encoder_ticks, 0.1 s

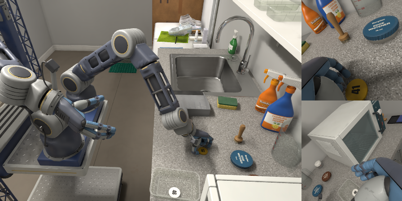R joints 19 -36 -31 140 45 34 19, 450 -296 343, 79 52 -32, 41 -84 -37, 81, tips 13 -10 103, 18 89 104, 3 90 105, -11 90 102. L joints -18 47 17 96 92 -36 -36, 772 -122 5, 19 -27 -95, -81 -58 0, 33, tips 13 -8 92, 13 -70 93, 5 -37 62, -8 -33 55. Torso joints 551. Camera 587 -703 702, -4 79 -61, 100 5 0
2269,1636,1691,3637,2560,2431,2267,81,13,-10,103,18,89,104,3,90,105,-11,90,102,1838,2583,2241,3136,3097,1634,1633,33,13,-8,92,13,-70,93,5,-37,62,-8,-33,55,551

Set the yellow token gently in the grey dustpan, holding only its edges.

2269,1636,1691,3637,2560,2431,2267,81,13,-10,103,18,89,104,3,90,105,-11,90,102,1836,2589,2239,3135,3090,1636,1641,33,12,-7,92,13,-71,93,5,-37,62,-8,-33,55,551
